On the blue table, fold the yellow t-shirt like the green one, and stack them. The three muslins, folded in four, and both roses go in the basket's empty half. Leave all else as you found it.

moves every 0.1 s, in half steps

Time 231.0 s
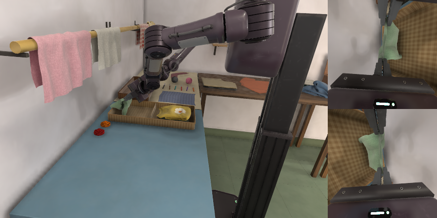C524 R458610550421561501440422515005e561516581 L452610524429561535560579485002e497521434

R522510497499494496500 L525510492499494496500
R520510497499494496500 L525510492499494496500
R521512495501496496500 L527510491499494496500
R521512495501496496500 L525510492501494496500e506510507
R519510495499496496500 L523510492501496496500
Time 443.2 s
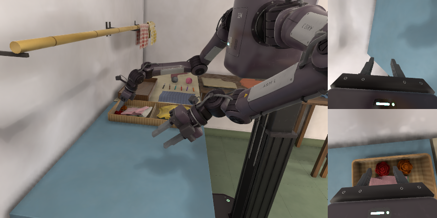C524 R441625530454588506512500599062e552561544 L500592394425566505566574511049e569508323

R512458499
R512458499
R514460499
R514462499
R512464499
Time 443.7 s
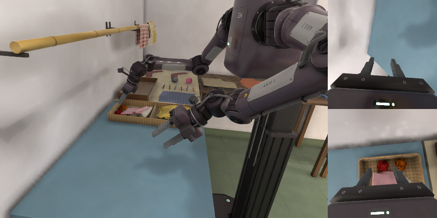C524 R445614529453588506512500599062e554561546 L500592394425566505566574511049e568508323

R510472500
R508480498
R504490499
hold
hold
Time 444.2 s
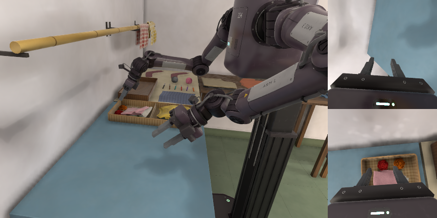C524 R446609529454588506512500599062e554561545 L500592394425566505566574511049e568508323

hold
R512494491500500502503
R524488480500498502508
R536484471501496504500
R544480462501496504512
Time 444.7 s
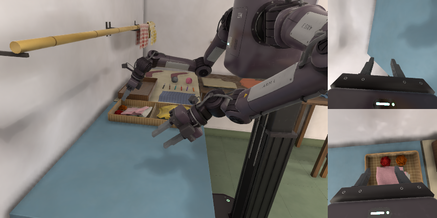C524 R452607524452587506511500599074e558563545 L500592394425566505566574510049e568508323

R548480460501496504500
R546480460499496504504
R546480460499496504500
R546480460501496504503
R545484456501494504500
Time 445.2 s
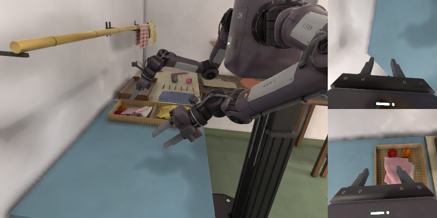C524 R464601513448585504507500600081e568566545 L500592394425566505566574511049e568508323

R544488454499494504500
R542490453499494504500
R541492449501492504500
R541494449501492504500
R542494451499492504504
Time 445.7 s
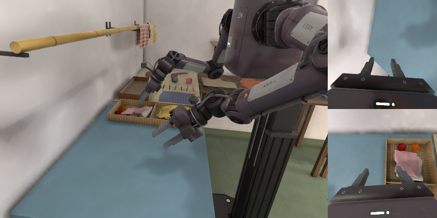C524 R475599498444583500500500600081e575566547 L500592394425566505566574511049e568508323

R542494451499492502500e503488522
R541494449499492502505e495486522
R539492449499494504500e491484523
R541494449499494504500
R541494449499492504500
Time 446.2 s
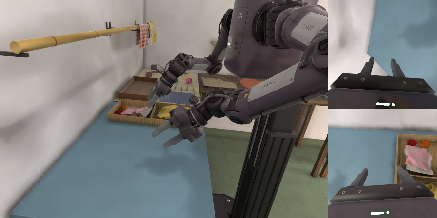C524 R487598484442581496493500600086e574561554 L500592394425566505566574511049e568508323

R541492449499492504503
R541492449501492504500
R540494451500492502500
R537496456499494502500
R532496461499494502500
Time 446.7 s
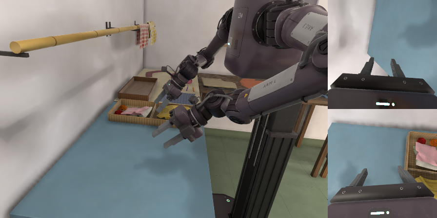C524 R497596471440579492487500599089e562554559 L500592394425566505566574511049e568508323

R523496474
R518498481498496500500
hold
hold
hold
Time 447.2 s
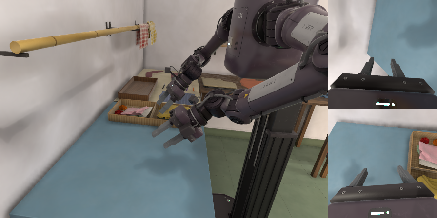C524 R499596468439579491485500599089e557552559 L500592394425566505566574511049e568508323

hold
hold
R504502501
hold
hold
hold
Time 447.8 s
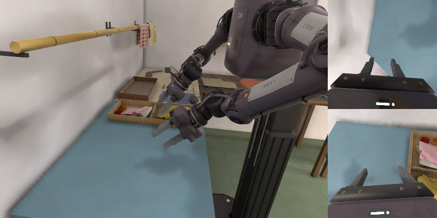C524 R499596468440579490485500599089e557552559 L500592394425566505566574511049e568508323

hold
hold
hold
hold
hold
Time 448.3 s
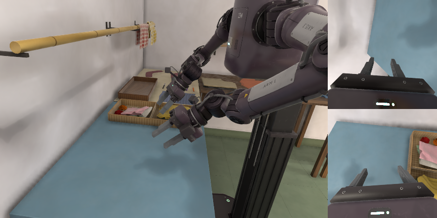C524 R499596468440579490485500599089e557552559 L500592394425566505566574511049e568508323

done
